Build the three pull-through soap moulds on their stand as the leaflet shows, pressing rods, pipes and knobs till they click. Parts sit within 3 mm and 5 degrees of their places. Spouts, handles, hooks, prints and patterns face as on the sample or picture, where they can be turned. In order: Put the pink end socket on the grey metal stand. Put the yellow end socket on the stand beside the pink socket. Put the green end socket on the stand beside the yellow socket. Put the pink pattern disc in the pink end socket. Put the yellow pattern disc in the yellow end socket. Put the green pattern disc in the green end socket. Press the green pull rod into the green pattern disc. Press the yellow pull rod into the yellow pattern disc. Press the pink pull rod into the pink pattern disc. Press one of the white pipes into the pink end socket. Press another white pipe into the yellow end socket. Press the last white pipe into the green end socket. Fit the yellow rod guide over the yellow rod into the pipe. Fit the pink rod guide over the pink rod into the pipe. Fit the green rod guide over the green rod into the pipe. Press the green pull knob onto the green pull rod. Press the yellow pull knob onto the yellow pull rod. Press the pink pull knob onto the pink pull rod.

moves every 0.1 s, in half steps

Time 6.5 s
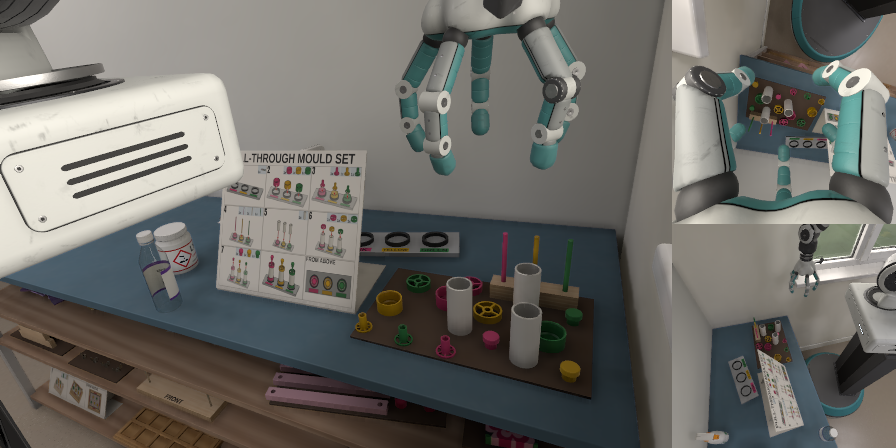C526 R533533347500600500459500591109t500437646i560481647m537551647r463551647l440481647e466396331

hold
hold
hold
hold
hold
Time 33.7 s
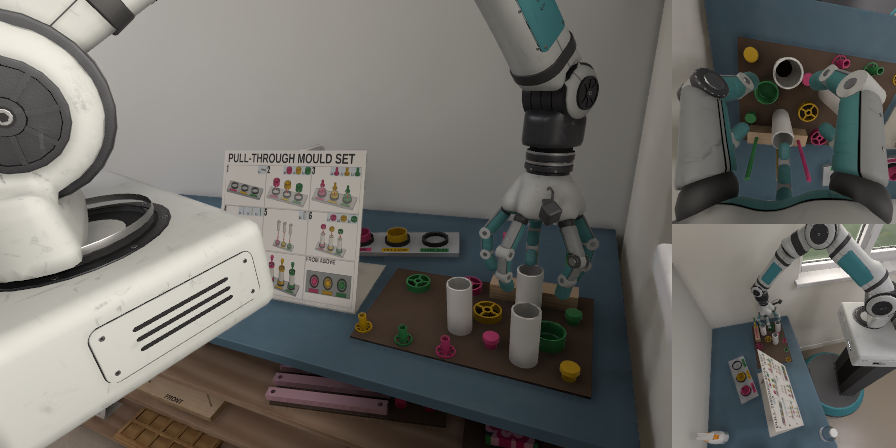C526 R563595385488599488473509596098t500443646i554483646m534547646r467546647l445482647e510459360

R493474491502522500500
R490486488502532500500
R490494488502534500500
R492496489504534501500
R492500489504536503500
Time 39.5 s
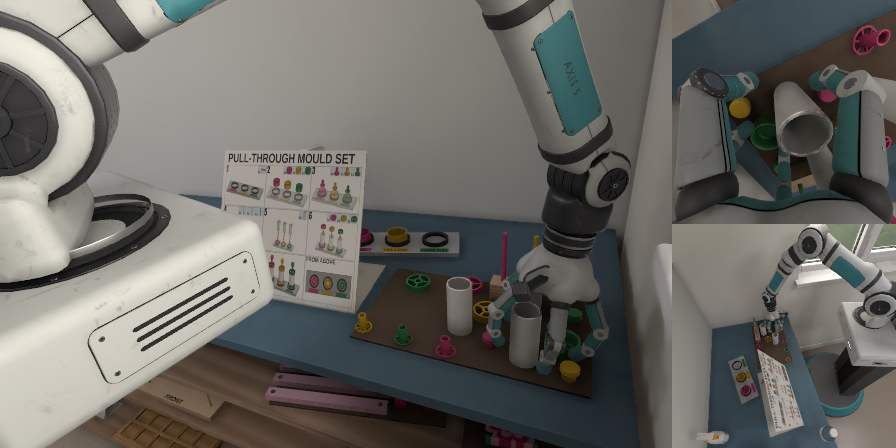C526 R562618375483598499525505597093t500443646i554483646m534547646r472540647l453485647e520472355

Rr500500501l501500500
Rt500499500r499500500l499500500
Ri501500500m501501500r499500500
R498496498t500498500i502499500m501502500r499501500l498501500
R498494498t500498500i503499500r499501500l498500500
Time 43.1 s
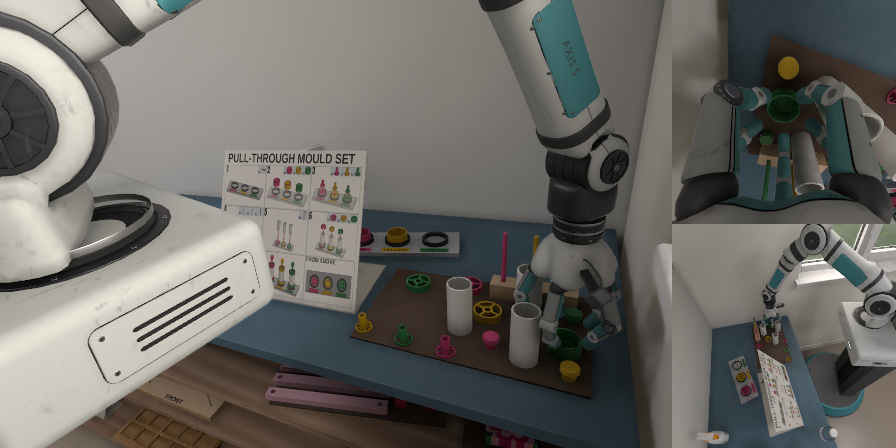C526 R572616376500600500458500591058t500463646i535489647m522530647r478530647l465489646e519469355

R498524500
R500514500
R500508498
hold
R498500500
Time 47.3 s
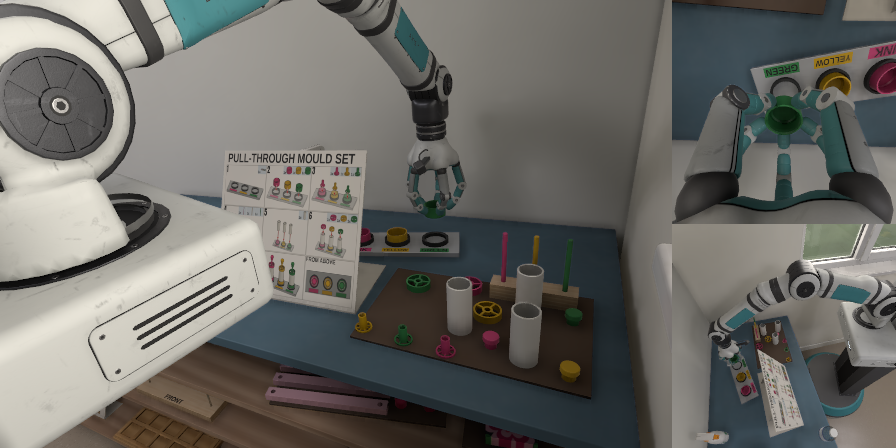C526 R542602467500600499480501598041t500471646i527491646m517523646r483523646l472491646e494485396

R499524504
R500514498
R500504498t500508496m494491496
hold
hold
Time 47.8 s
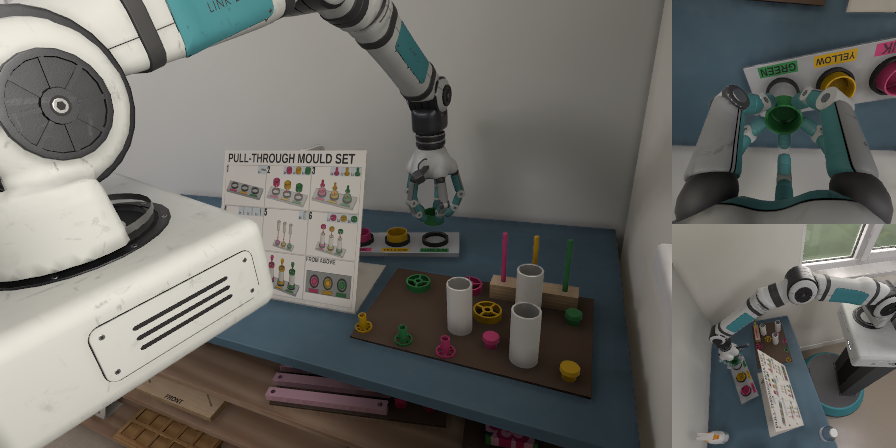C526 R542606468500600500480500598041t500472646i527491646m517523646r483524646l472490646e494488397

hold
hold
R501498496t500508497r505491496
R503496496
R503496496
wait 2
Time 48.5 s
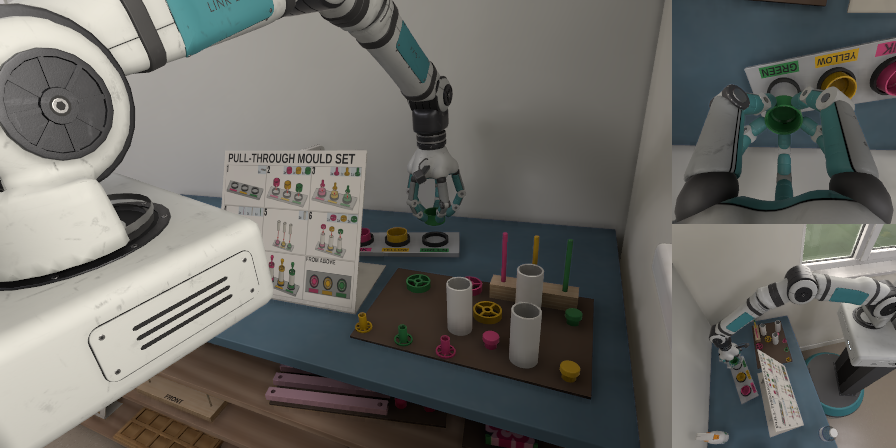C526 R543606468500600500480500598041t500472646i527491646m517523646r483524646l472490646e494488397

R499520496
R499542496
R499550496r504490496l512505495
R500544498
R500532498
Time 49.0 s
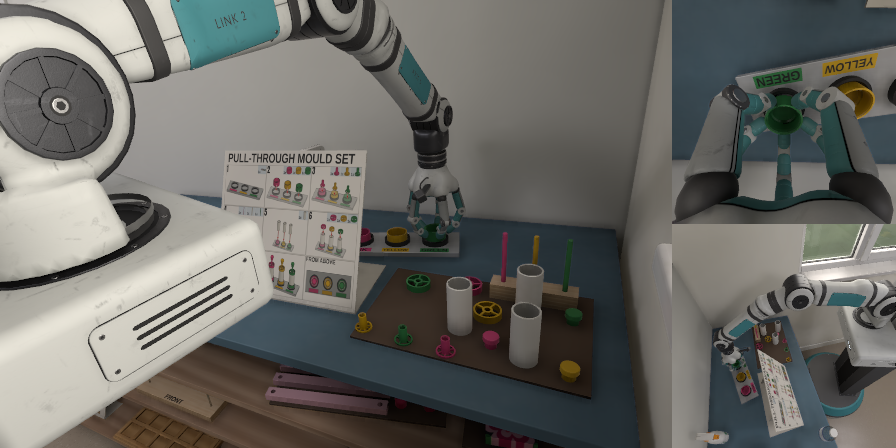C526 R543617468500600500480500598041t500472646i527491646m517523646r483524646l472490646e495495398

R500518498
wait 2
R498500498
hold
Rt500506497i493502497m496494497r503493497l509504496
Rt500502499i498501499m499498499r501497499l503501499
R500498498t500499500i501500500m500501500r500501500l499500500
hold
Rt500499500i501500500m500501500r499501500
Rt500499500m501501500l499500500
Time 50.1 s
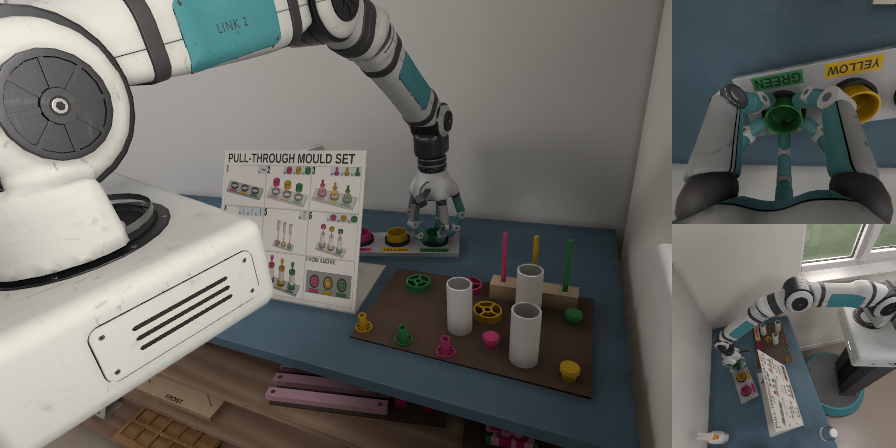C526 R543618468500600500480500598045t500470646i528491646m518524646r482525646l471490646e495497398

R499494496t500497500i503499500m502502500r498502500l497499500
R499480496t500496500i504499500m503503500r498503500l496499500
R501462494t500497500m502503500
R497448477500498500500t500498500i503499500
R492440454500494500500m501502500r499501500
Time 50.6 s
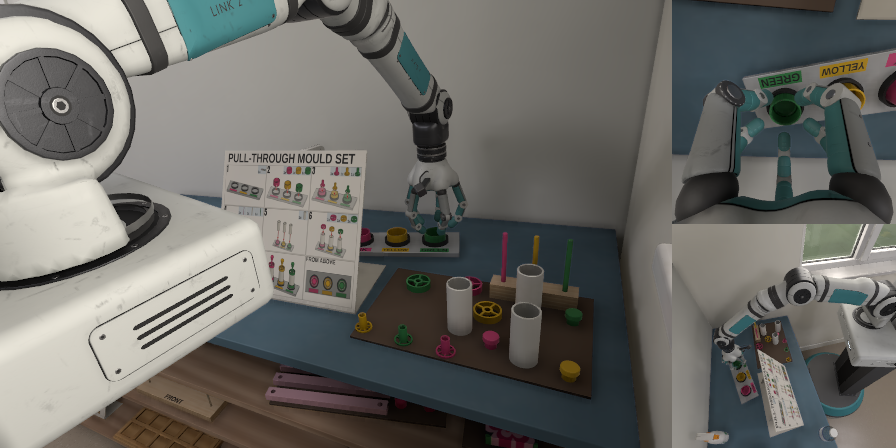C526 R542610465500600500479500598053t500465646i533490646m520528646r480528646l467489646e495490397

R489452426500490500500l499500500
R488470405500488500500t500499500
R487478397500486500500i501500500
R485478397500484502500
R485478397498482502500
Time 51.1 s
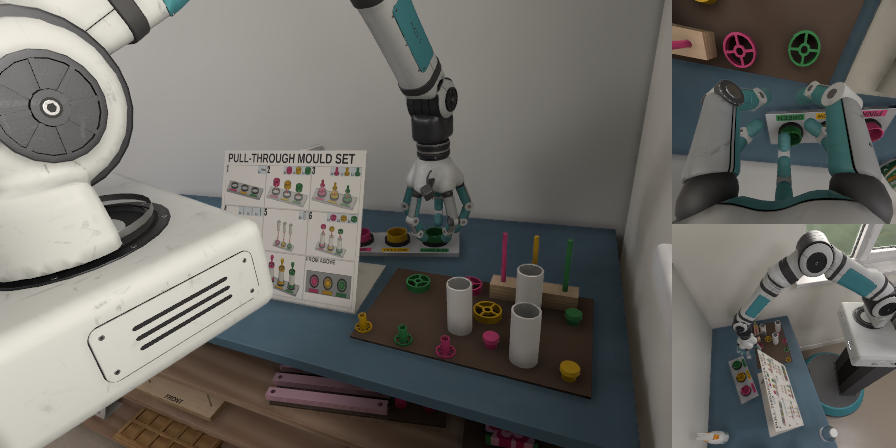C526 R538602439500600501467499594055t500464646i534489646m521529646r479529646l466489646e494467386

R485478397498480500500
R485478397500480500500
R485478397500480500500
R485480397498480500500
R485482397498480500500
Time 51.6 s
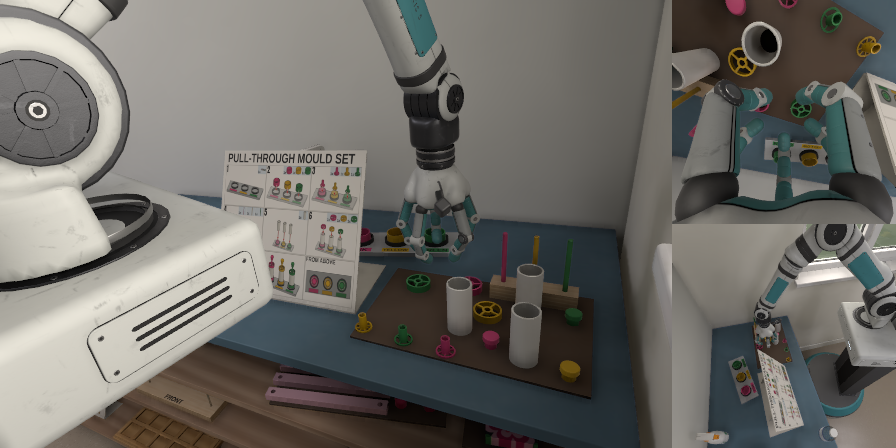C526 R534597411501600501449500586055t500464646i534489646m521529646r479529646l466489646e493451372

R485488397500482502500
R484496399500484502500
R485504407498486500500
R487510419498488500500
R491518436498492500500
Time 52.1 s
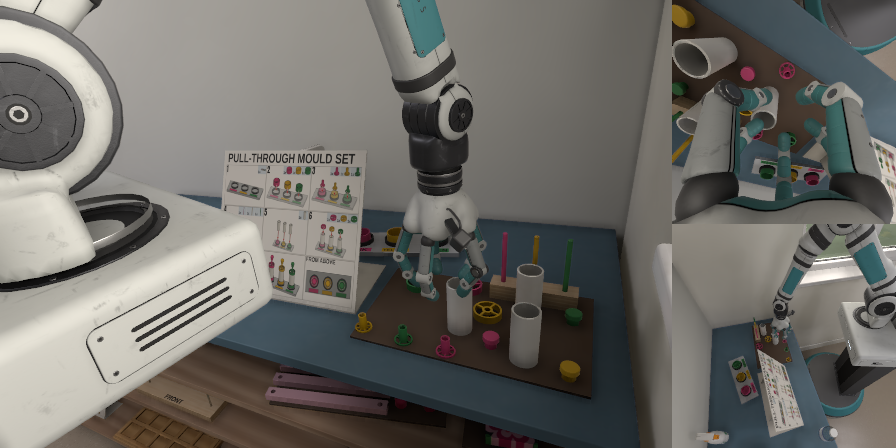C526 R530598387500600500438500578055t500464646i534489646m521529646r479529646l466489646e493444360

R493526452500496500500
R494532471500498500500
R498530484
R499522494
R500514498
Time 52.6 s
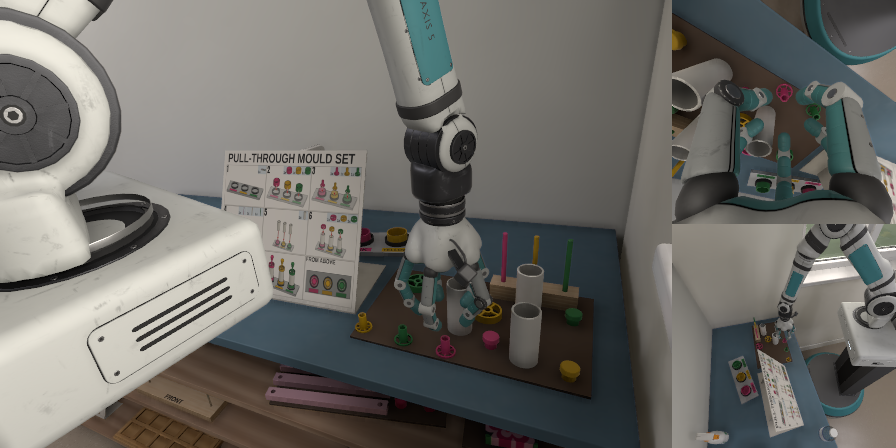C526 R530605381500600500437500577055t500464646i534489646m521529646r479529646l466489646e498447360

hold
hold
hold
R498508498500502500500t500502500i497501500m498498500r501498500l503501500
R498516500500504500500t500506500i494502500m496495500r503495500l506502500
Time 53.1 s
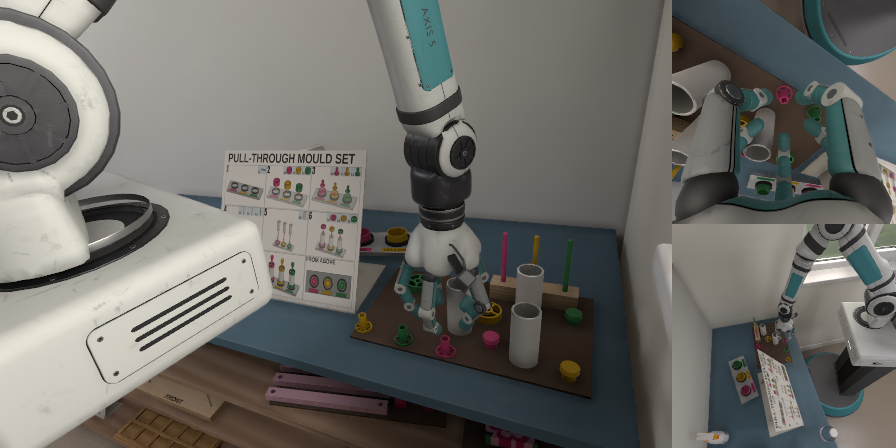C526 R529607381500600500437500578053t500466646i533490646m520528646r480528646l467489646e499449361

R500520500500504500500t500509500i491503500m494492500r505493500l509503500
R498520498500504500500t500510500i490503500m493491500r507491500l510504500
R498520498t500501500i497501499m498498499r502498499l503501499
R500518498t500504498i493502497m496494497r504494497l508503497
R500518498t500502500i498500500m499498500r501499500l502501500
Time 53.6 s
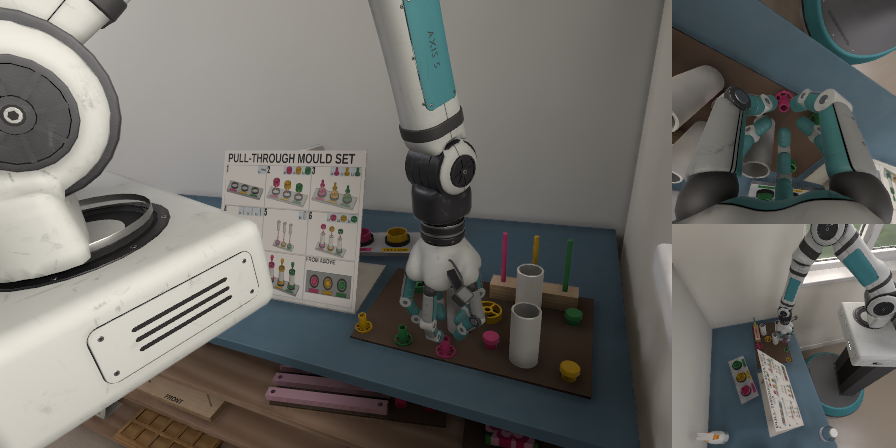C526 R530613381500600500439500579032t500475645i522493645m514519645r486519645l478493645e503453363

R500520498t500503501i498500501m499498501r501498501l502501501
R498520500t500502502i499500502m499499502l501500502
R498518500t500501500i499501500m499499500r501499500l502500500
R498514498t500505498i493503497m495494497r504494497l508502497
R500508498t500501500i499500500m500499500r500501501l501500500
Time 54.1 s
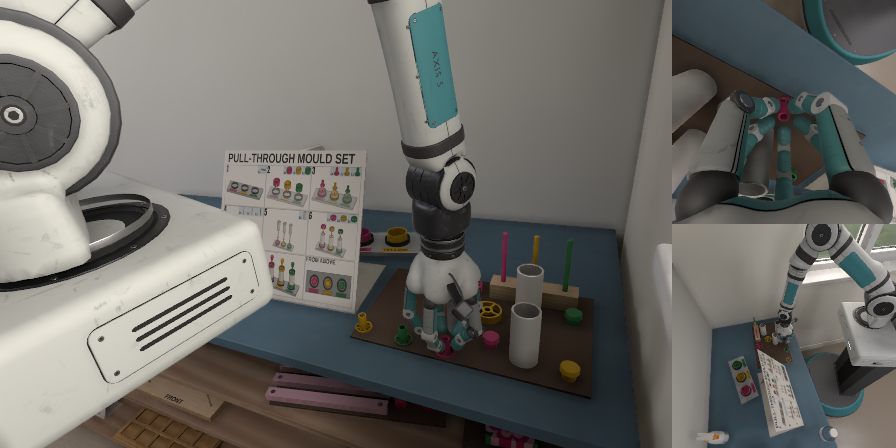C526 R529618381500600500439500579023t500479646i519494645m511515645r488516645l482494645e505457365

Rm501501501r500500501l498500501
R500500498
hold
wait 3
R498500500
hold
